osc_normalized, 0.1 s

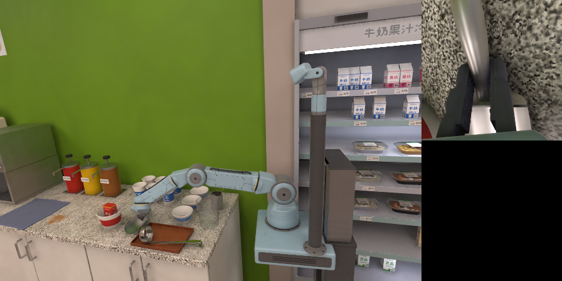R 810 -25 18, 30 -55 -78, -91 8 -41, 16. Base. Camera 100 1150 777, 23 -94 -25, -97 -22 -8

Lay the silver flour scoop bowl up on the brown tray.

[0.000, 0.000, 0.000, 0.000, 0.000, 0.000, 0.99, 0.000, 0.000, 0.000]
